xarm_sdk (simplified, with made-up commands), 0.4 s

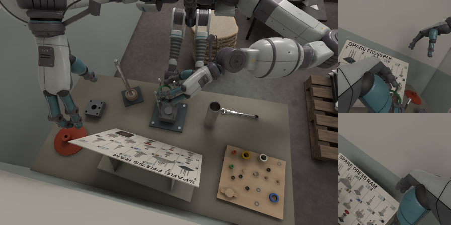R 799 -205 385, 0 0 -100, 100 2 0, 119, tips 21 -14 152, 30 130 154, 6 130 155. L 642 -19 233, 0 -88 -47, -98 10 -20, 47, tips 23 -23 153, 30 -88 154, 6 -92 155. Base. Camera 999 88 789, -42 -13 -90, -16 98 -6
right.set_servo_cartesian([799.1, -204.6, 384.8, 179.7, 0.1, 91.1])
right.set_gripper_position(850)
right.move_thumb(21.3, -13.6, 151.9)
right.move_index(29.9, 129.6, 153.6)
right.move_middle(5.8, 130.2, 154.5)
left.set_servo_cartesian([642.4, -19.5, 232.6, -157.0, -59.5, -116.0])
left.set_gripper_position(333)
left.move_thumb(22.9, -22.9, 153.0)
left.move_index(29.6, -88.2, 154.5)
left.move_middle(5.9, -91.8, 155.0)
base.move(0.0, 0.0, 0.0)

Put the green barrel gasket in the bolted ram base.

right.set_servo_cartesian([799.1, -204.6, 384.5, 179.8, 0.1, 91.1])
right.move_thumb(21.2, -13.5, 151.9)
left.set_servo_cartesian([643.0, -19.3, 163.4, -157.1, -59.6, -115.9])
left.set_gripper_position(229)
left.move_thumb(21.9, -26.0, 152.7)
left.move_middle(6.1, -89.5, 154.5)
